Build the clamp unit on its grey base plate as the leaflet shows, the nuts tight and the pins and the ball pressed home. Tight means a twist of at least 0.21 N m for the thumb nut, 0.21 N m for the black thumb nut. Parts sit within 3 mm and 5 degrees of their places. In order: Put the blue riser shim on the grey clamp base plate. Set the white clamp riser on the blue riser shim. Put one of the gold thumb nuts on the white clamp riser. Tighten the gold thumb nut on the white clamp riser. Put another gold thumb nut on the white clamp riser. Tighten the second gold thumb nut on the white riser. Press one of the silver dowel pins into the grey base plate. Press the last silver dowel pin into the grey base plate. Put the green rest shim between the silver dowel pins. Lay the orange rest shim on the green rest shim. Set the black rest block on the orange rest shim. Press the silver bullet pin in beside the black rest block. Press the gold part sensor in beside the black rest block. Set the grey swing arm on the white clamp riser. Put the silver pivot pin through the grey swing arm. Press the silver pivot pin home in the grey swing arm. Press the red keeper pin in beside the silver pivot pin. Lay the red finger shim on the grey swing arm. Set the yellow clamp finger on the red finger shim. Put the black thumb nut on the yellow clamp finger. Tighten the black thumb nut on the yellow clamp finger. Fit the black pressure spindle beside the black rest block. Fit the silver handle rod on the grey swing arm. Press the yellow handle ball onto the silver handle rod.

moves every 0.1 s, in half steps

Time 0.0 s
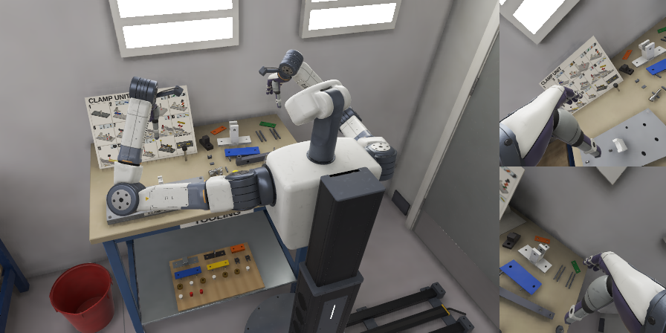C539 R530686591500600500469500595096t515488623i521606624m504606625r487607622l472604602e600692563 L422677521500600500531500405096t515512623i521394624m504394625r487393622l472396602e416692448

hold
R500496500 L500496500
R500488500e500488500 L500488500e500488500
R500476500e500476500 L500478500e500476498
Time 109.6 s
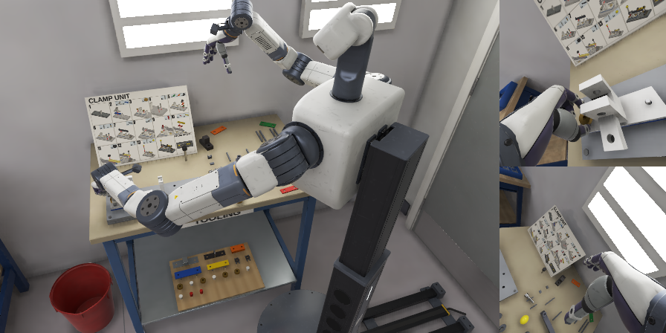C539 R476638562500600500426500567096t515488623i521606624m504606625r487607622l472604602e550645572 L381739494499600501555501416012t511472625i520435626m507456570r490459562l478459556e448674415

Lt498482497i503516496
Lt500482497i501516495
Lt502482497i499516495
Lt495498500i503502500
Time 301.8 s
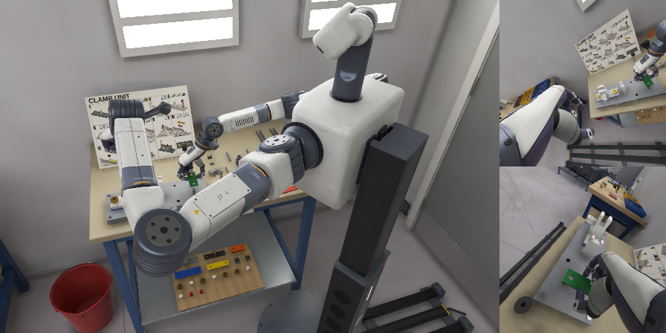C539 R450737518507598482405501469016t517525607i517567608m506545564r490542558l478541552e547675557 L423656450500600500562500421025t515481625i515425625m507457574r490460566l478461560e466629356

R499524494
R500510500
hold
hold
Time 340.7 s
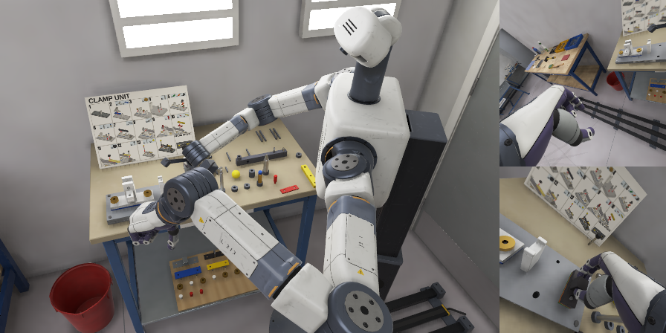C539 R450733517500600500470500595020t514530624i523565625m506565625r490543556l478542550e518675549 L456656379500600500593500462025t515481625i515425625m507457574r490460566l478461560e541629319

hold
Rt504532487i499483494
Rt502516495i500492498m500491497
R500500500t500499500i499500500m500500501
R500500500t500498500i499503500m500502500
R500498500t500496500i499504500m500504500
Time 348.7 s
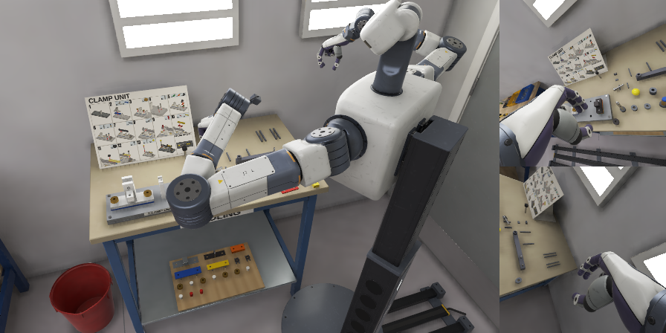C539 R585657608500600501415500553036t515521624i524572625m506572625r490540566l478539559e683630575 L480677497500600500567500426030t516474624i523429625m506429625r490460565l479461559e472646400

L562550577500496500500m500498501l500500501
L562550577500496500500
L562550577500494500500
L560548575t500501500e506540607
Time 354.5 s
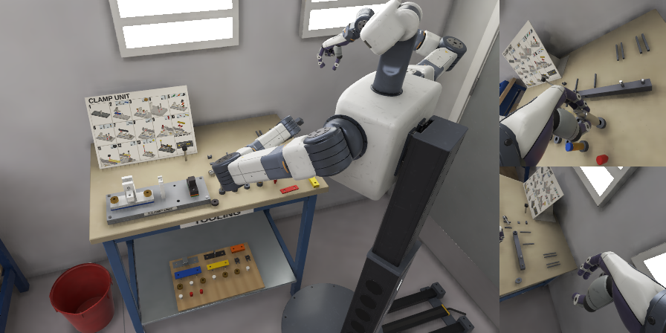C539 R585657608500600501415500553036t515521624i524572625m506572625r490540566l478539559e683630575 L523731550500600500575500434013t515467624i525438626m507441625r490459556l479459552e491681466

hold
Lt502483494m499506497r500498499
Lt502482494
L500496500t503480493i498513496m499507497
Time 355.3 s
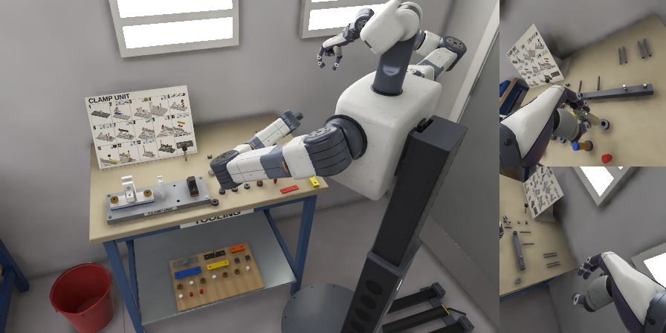C539 R585657608500600501415500553036t515521624i524572625m506572625r490540566l478539559e683630575 L521723550501600500576499435012t515467624i525438625m506441625r490457556l478458551e490679466

L464414478500488502500t503480493m499507496e470462495
L447416468498482502500e466464484
L432432460498476500500e465472470
L421444455500472500500e466476460
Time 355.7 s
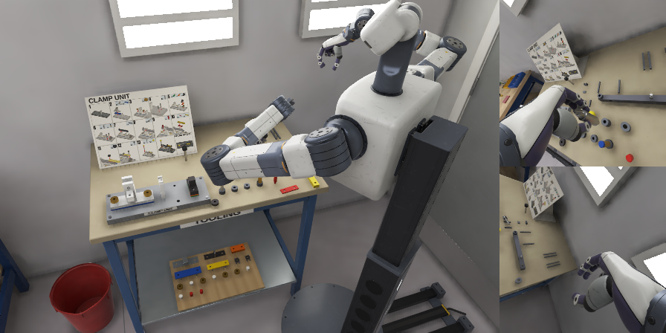C539 R585657608500600501415500553036t515521624i524572625m506572625r490540566l478539559e683630575 L510708543500600500584499446012t515467624i524438625m506442624r490457556l478458551e484672463

L411460448500468502500e467480450
L410474446500468502500e470484446
L408486445500468502500e472488443
L408492445500468502500e476490443
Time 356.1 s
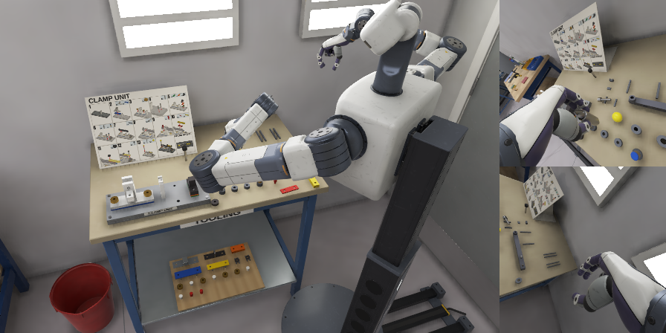C539 R585657608500600501415500553036t515521624i524572625m506572625r490540566l478539559e683630575 L494703533499600500593501464012t515467624i524438625m506442624r490457556l478458551e477669452

L408498445500466502500e480492441
L408504445500466502500e484494442
L408508445500466502500e488494446
L408510445502466502500m500506498e490494447
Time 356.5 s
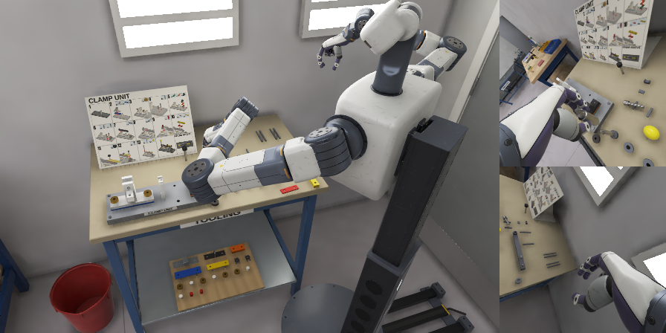C539 R585657608500600501415500553036t515521624i524572625m506572625r490540566l478539559e683630575 L472704520498600500599501490012t515467624i524438625m506442624r490457556l478458551e474667440

L409512447502468502500e491494451
L413518450502470502500e495496455
L415526450500470502500e498500462
L417532450500470502500e500502466
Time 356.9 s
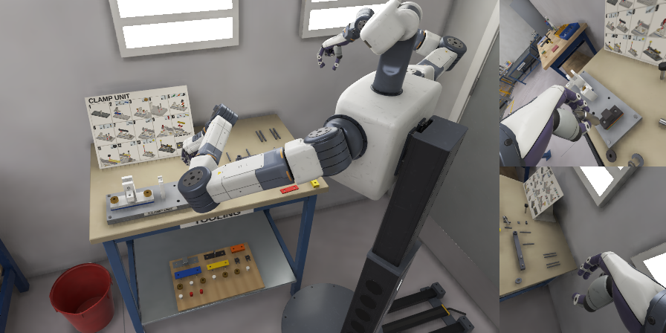C539 R585657608500600501415500553036t515521624i524572625m506572625r490540566l478539559e683629575 L456708511498600500600502509012t515467624i524438625m506442625r490457556l478458551e473667431

L423542453502472502500e501506470
L432550460502476502500t502481494e505510476
L445556468502480502500e508514487
L459560475500484502500m500505498e509516493
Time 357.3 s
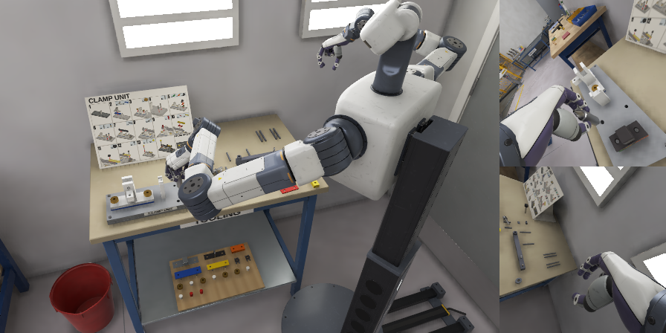C539 R585657608500600501415500553036t515521624i524572625m506572625r490540566l478539559e683629575 L441720502497600501596503528013t515467624i524438625m506441625r490457556l478458551e474668426

L476558485500490500500t503482494e508518499
L489548495t503483494e508516501
L496534500i497513495e506512501
L500520500t503484494m501504498e504506500
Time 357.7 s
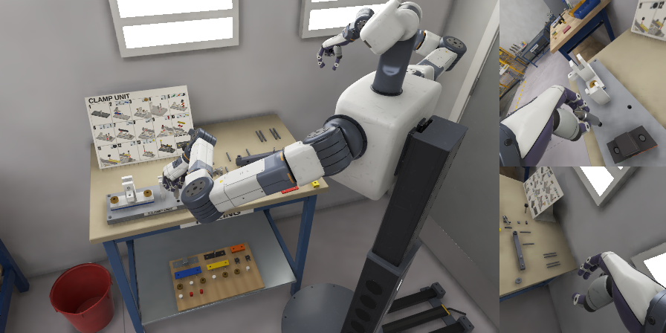C539 R585657608500600501415500553036t515521624i524572625m506572625r490540566l478539559e683629575 L438729501497600501595503531013t515467624i524438625m506441625r490457556l478458551e475672426

L502510498
Lt503483494
Lt503480493i498514495m500506498
Lt503478492i498515495
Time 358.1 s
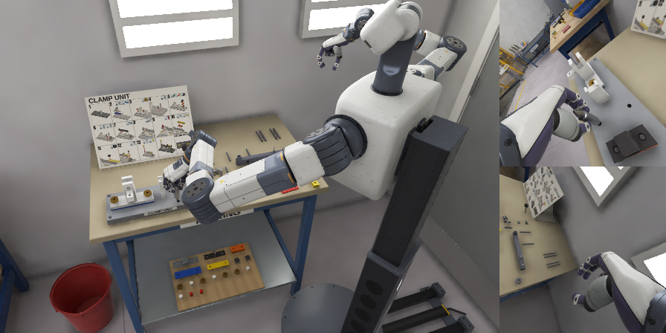C539 R585657608500600501415500553036t515521624i524572625m506572625r490540566l478539559e683629575 L438730501497600500595503531013t515468624i524438625m507441625r490457556l478458551e476672426

Li497515494
Lm499506497
Lt503480492
hold
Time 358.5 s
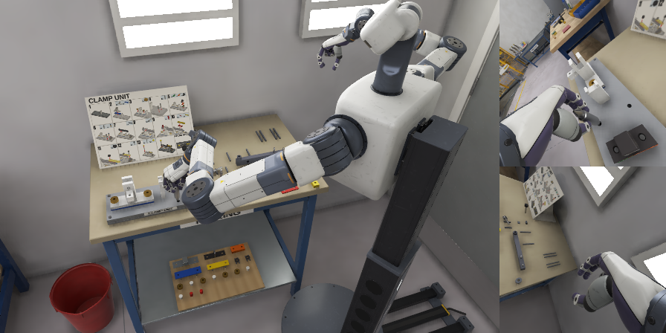C539 R585657608500600501415500553036t515521624i524572625m506572625r490540566l478539559e683629575 L438730501497600500595503531013t515467624i523438625m506442625r490457556l478458551e476672426

hold
L500500502498500500500t503478492
L502502502496500502500t503477491i498516494m500507497
L502502502496500502500
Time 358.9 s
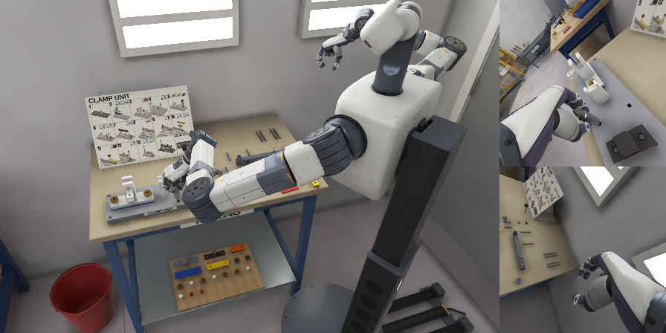C539 R585657608500600501415500553036t515521624i524572625m506572625r490540566l478539559e683629575 L438730501496600499595504531013t515467624i523438625m506442625r490457556l478458551e476672427

L502500500496500500500
hold
hold
hold
Lt502478492m500506498
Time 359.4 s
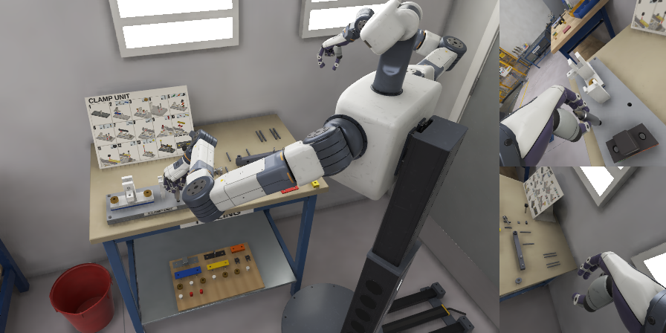C539 R585657608500600501415500553036t515521624i524572625m506572625r490540566l478539559e683629575 L439730501497600497595504531012t515467623i523438625m506442625r490457556l478458551e476672428

hold
hold
Lt503479492
L502502500502500500500t503480493i498515494m500506497
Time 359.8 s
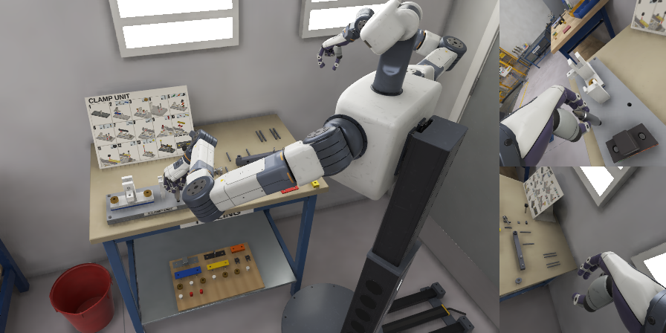C539 R585657608500600501415500553036t515521624i524572625m506572625r490540566l478539559e683629575 L439730501497600497595504531013t515467623i523438625m506441625r490457556l478458551e476672428

L502504500
L500508500502500502500
L500510500i497514495m500505498
L502510500t503480493
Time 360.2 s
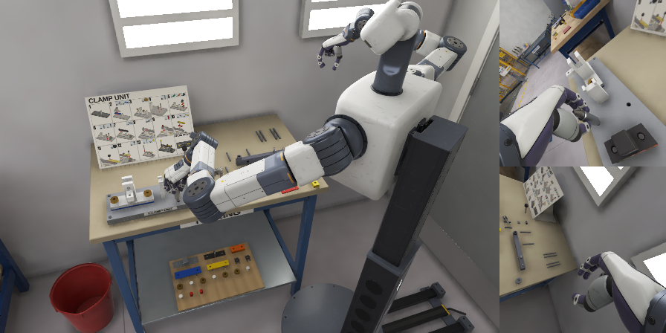C539 R585657608500600501415500553036t515521624i524572625m506572625r490540566l478539559e683629575 L439732501495600499595505531013t514468624i524439625m507442625r490457556l478458551e476673427

L502512500
L500518500t503479493i497515495
L498500500
L500498500
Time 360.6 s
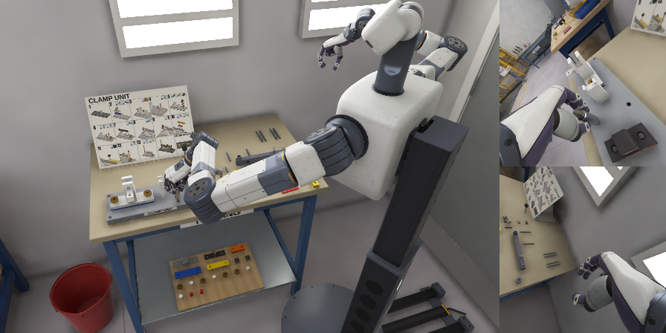C539 R585657608500600501415499553036t515521624i524572625m506572625r490540566l478539559e683629575 L439732501495600499595505531013t514467624i523438625m507441625r490457556l478458551e476673427

hold
hold
hold
hold
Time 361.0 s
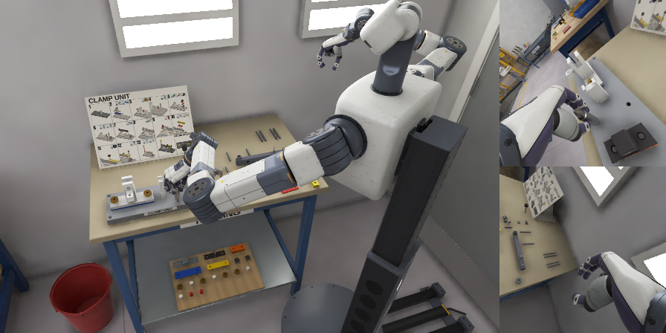C539 R585657608500600501415500553036t515521624i524572625m506572625r490540566l478539559e683629575 L439732501496600499595505531013t514467624i523438626m507441625r490457556l478458551e476673427

L500490500t503481493i498515494
L500486500t503482494
L500488500
Lt503483494i497514495m500504498
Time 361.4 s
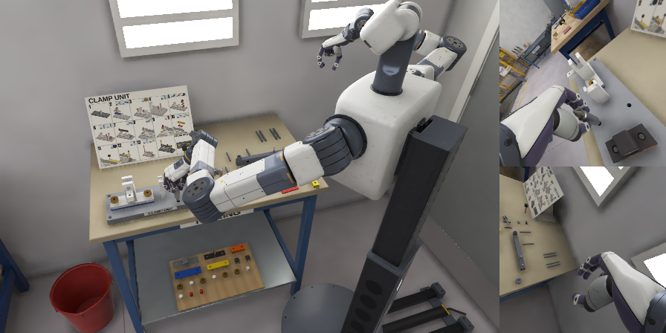C539 R585657608500600501415500553036t515521624i524572625m506572625r490540566l478539559e683629575 L439730501496600499595505531013t514468624i524439625m507441625r490457556l478458551e476673427

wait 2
Lt503482494
hold
Lt503481493i498515494m499505498
hold
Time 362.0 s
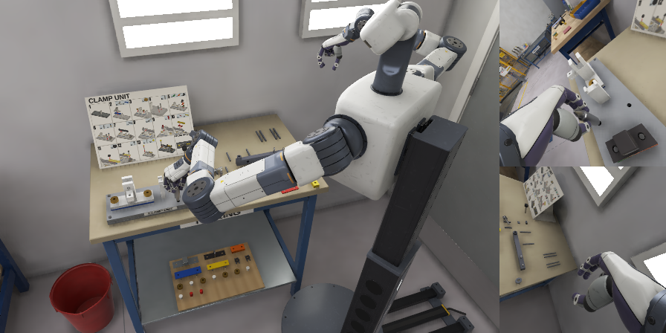C539 R585657608500600501415500553036t515521624i524572625m506572625r490540566l478539559e683629575 L439730501496600499595505531013t515468624i523438625m506441625r490457556l478458551e476673427

hold
Lt503480493
Li498516494m500506498
Lt503479493
hold
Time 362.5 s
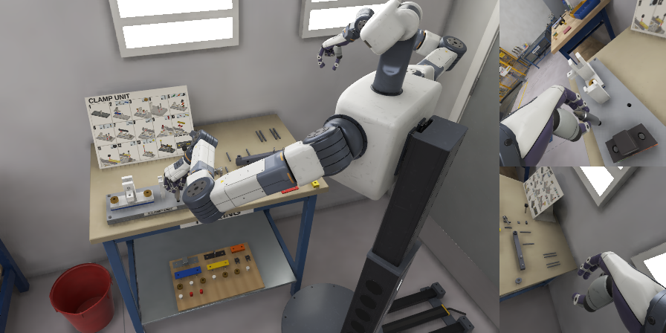C539 R585657608500600501415500553036t515521624i524572625m506572625r490540566l478539559e683629575 L439730501496600499595505531013t515467624i524438625m506442625r490457556l478458551e476673427

hold
L502500500t503481493i497515494m500505498
L502502500502500498500t503483494m500504498
L500504500i498514495
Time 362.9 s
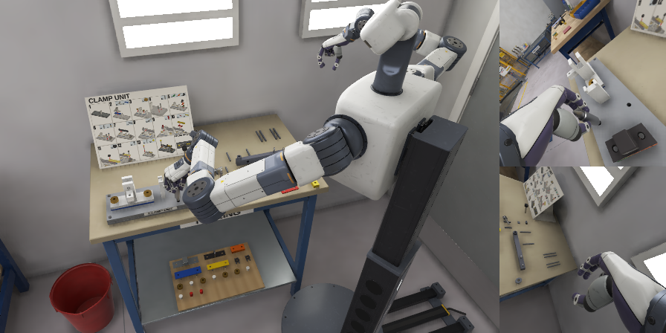C539 R585657608500600501415500553036t515521624i524572625m506572625r490540566l478539559e683629575 L439731501496600499595504531013t514468624i523438625m506441625r490457556l478458551e476673427

L498508500
L500510500i498514495
L502512500
L502514500
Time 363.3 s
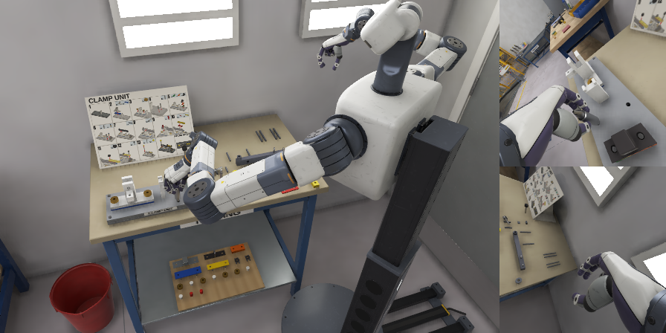C539 R585657608500600501415500553036t515521624i524572625m506572625r490540566l478539559e683629575 L439732501496600500595504531013t514468624i524439625m506441625r490457556l478458551e476673427

L500498500t504481493i497515494
L500498500m500505498
hold
hold
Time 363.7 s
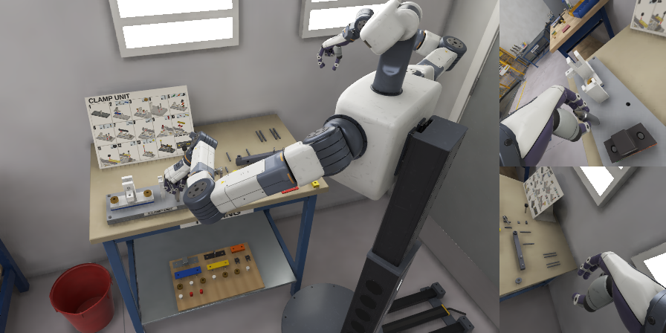C539 R585657608500600501415500553036t515521624i524572625m506572625r490540566l478539559e683629575 L439732501496600500595503531013t515468624i523438625m506441625r490457556l478458551e476674427

hold
hold
L500492500t503480493i498516494
L500488500
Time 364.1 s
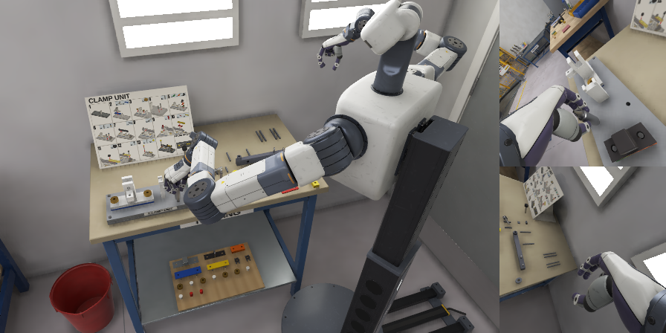C539 R585657608500600501415500553036t515521624i524572625m506572625r490540566l478539559e683629575 L439732501496600500595503531013t515468624i524438625m506441625r490457556l478458551e476673427

L500488500
hold
hold
hold
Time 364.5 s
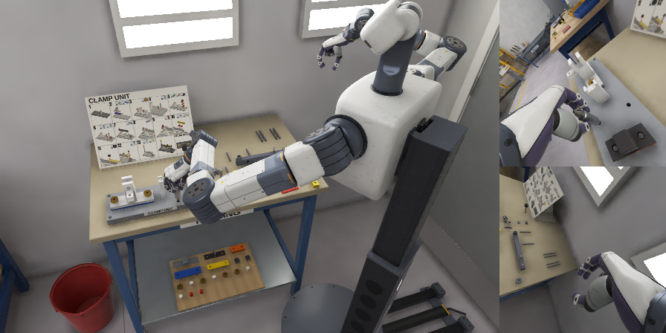C539 R585657608500600501415500553036t515521624i524572625m506572625r490540566l478539559e683629575 L439730501497600500595503531013t514468624i525439625m506441625r490457556l478458551e476673427

hold
L498500500498500498500
L498502498
hold
L500500500t504481493m500504498
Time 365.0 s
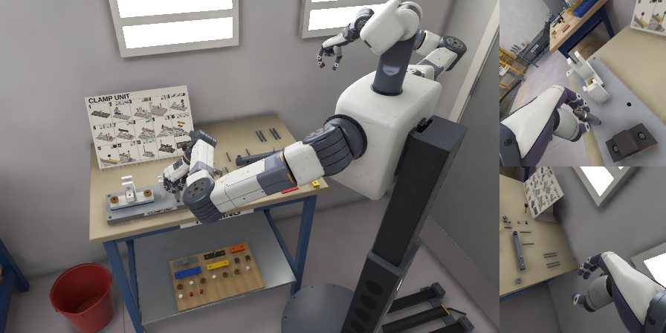C539 R585657608500600501415500553036t515521624i524572625m506572625r490540566l478539559e683629575 L439731501498600499595503531013t514468624i525439625m506441625r490457556l478458551e476673427

hold
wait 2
L500500500498500500500
L500506500
L502510500t505480493
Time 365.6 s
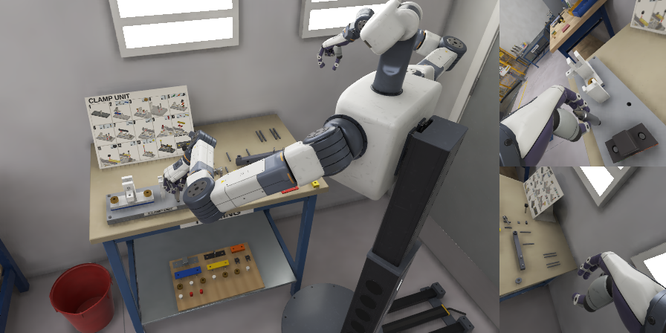C539 R585657608500600501415500553036t515521624i524572625m506572625r490540566l478539559e683629575 L438732501498600498595503531013t514467624i525439625m506441625r490457556l478458551e476673427

L502512500
L502510500
L500512500
L500514500
